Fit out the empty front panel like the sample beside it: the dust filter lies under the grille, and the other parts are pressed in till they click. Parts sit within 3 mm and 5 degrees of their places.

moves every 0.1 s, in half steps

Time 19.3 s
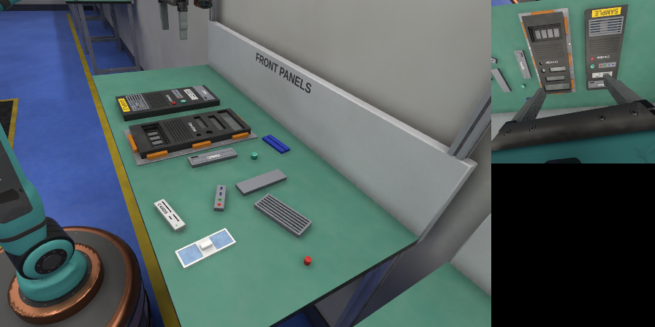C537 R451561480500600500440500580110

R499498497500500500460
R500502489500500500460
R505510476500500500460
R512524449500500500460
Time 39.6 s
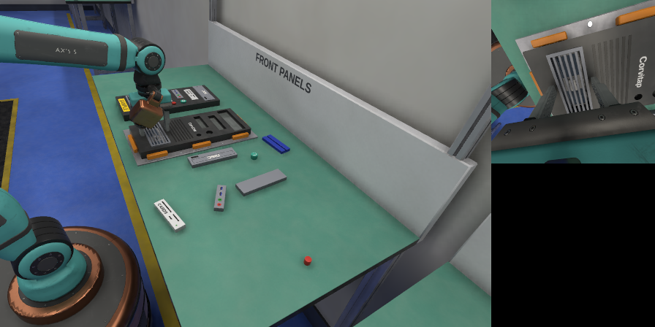C537 R438625444500600500588500548067

R529460466500508500500
R549468442500514500477
R574480418500520500500
R591490399500524500500
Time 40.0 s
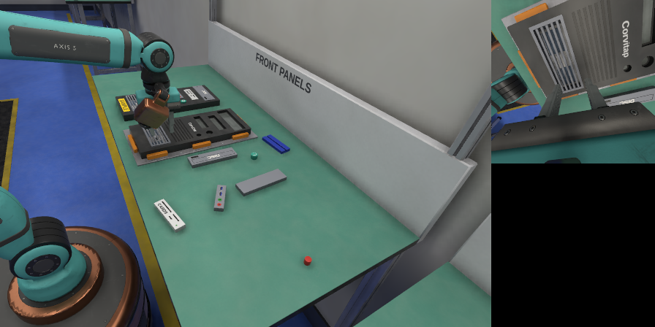C537 R448620432499600501592500540044

R600498387498528499500
R603500384498528499500
R603498384499528497500
R603498384499528497500
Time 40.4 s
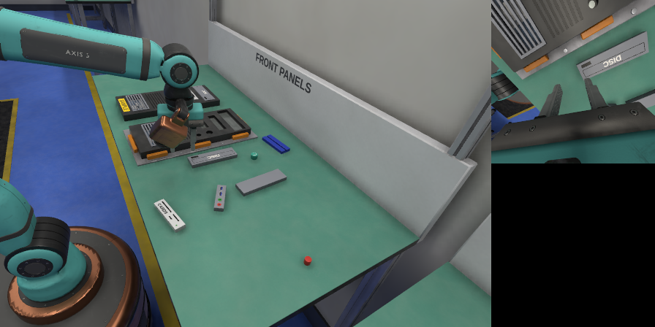C537 R468620411499600501597500523044

R602500382498528499500
R603502384498528499500
R598510391496526498500
R588520400496524498500
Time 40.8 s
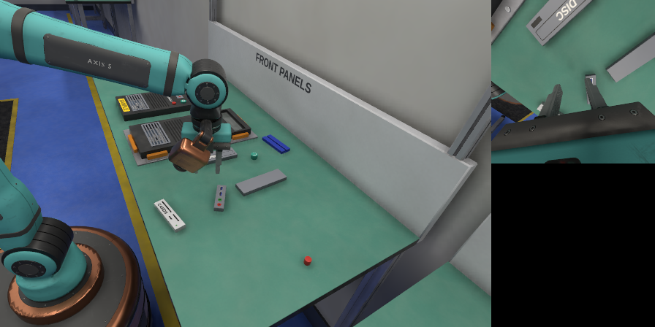C537 R486621391499600501600501505044

R566528423496518498500
R544526449498512499500
R521516476499506497500
hold
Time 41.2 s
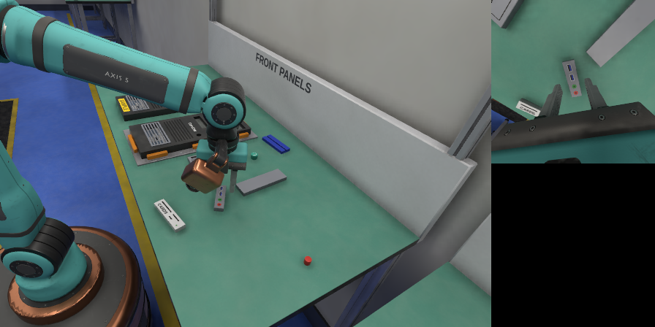C537 R494626382500600501600500498044

hold
hold
R498498499
R498502499
R497516501
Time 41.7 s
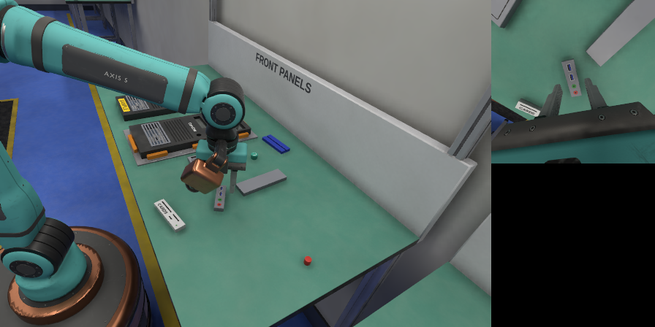C537 R494626381500600500600500498044

R497530501
R497532501
R497524501
hold
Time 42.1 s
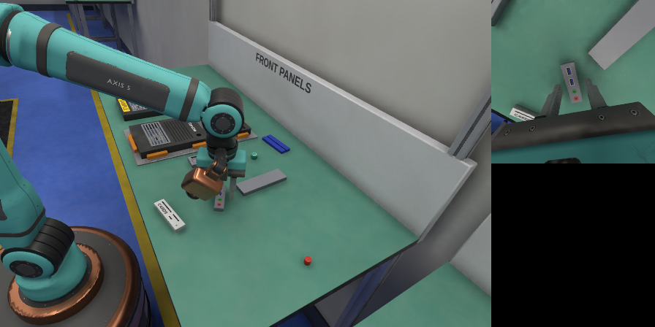C537 R494631382500600500600500498044

hold
R498498499
R498498499500500500460
R498498499500500500460
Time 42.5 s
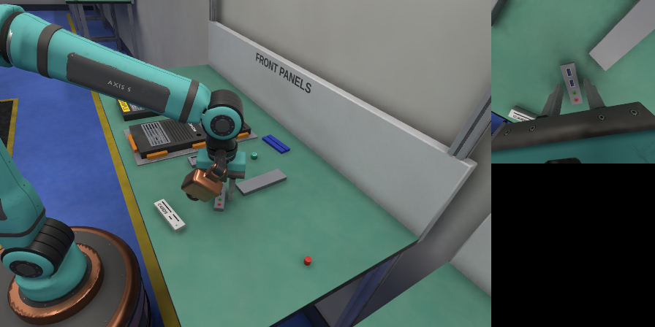C537 R494632382500600500600500498040

R498498499500500500471
hold
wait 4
R493480517500498500500
R488458536500494500500
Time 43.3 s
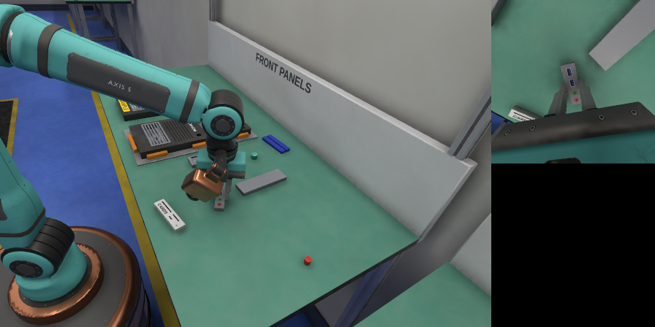C537 R494632382500600500600500498023

R478432571500488500500
R468422599500482500500
R462436625500478500500
R459462639502476501500
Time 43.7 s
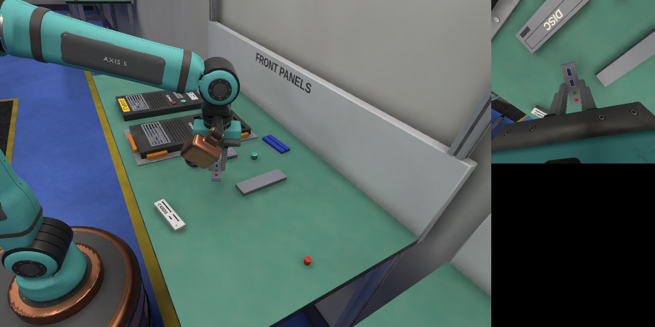C537 R489619399500600499600500508023

R459484645502474501500
R458494647502474501500
R458498647502474501500
R458498647502474501500
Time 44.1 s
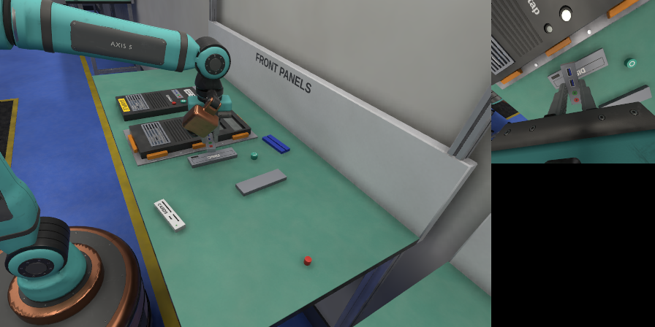C537 R483617423500600499597500523023

R458498647502472501500
R459500645502474501500
R460512637504476502500
R464524626504478502500
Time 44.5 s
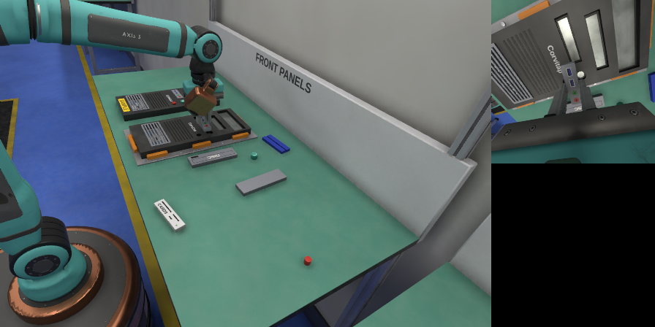C537 R475618453500600499591500540023

R473530595502482501500
R481528563502488501500
R490518530
hold
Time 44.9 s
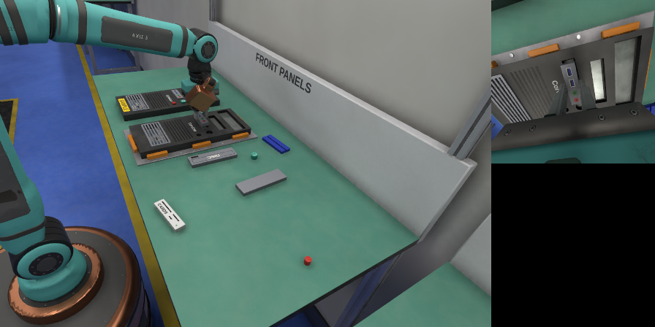C537 R471623467500600500588500548023

hold
hold
R500502500501498498500
R500508500
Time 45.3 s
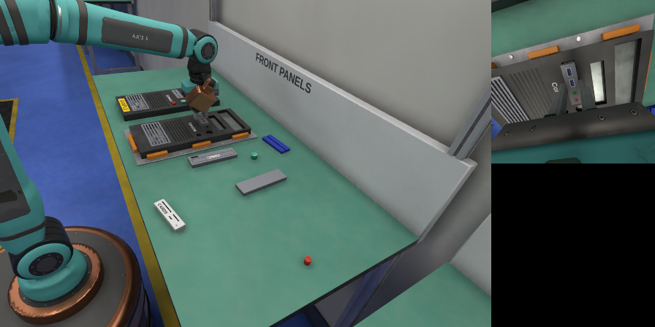C537 R471624467500600500587500549023

R498516499500498500500
R498522499
R498534499
R498544499
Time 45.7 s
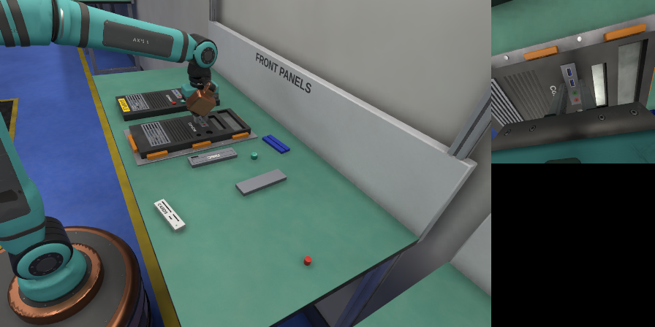C537 R471627467500600500587500549023

R498542499
hold
R500522500
R500506500
R498500499
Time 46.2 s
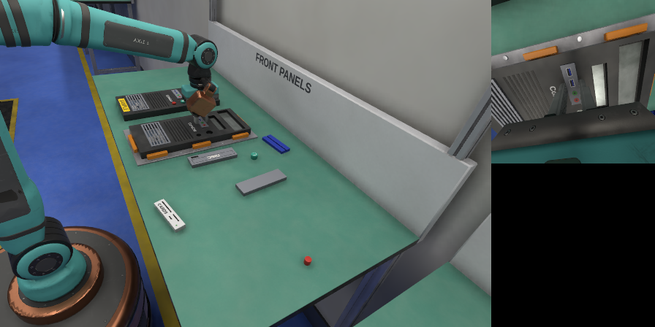C537 R471627467500600500587500549023

R498496499500500500510
hold
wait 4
R499496497
hold
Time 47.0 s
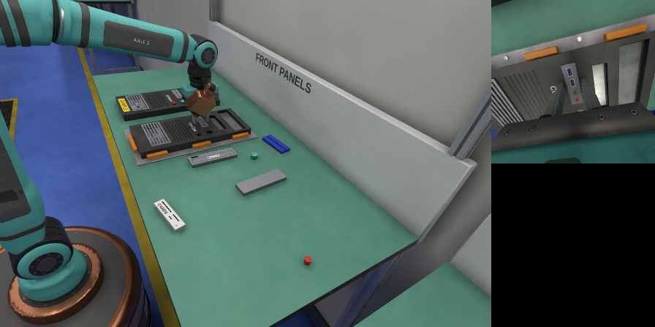C537 R471627467500600500587500549033

hold
hold
R499482493
R497466481500498500500
R495458453501496498500
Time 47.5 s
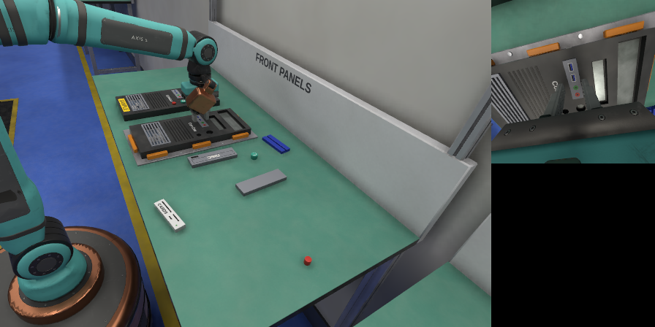C537 R471623465500600500587500550033

R494462420501496498513
R494474381500494500500
R491488356500492500500
R490498343500492500500
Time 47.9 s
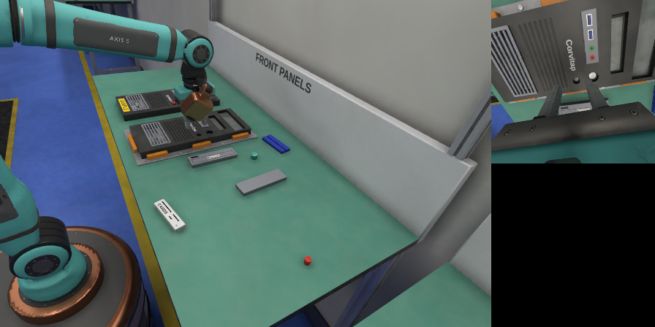C537 R470620443500600501584499554046

R489500340498492499500
R490500338498492499500
R492498339498490499500
R490498338498490499500
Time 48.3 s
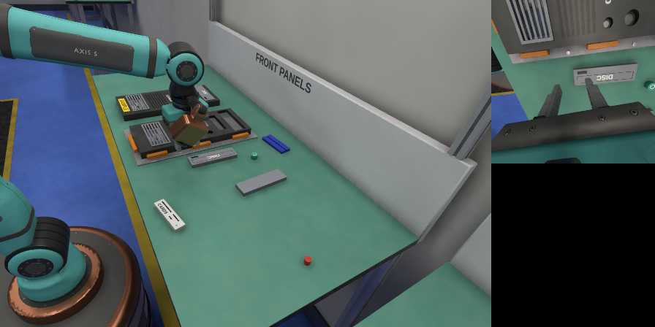C537 R468620413500600502581499558046

R490498338496492498500
R491500341496492498500
R492500344496492498500
R492510350497492501500
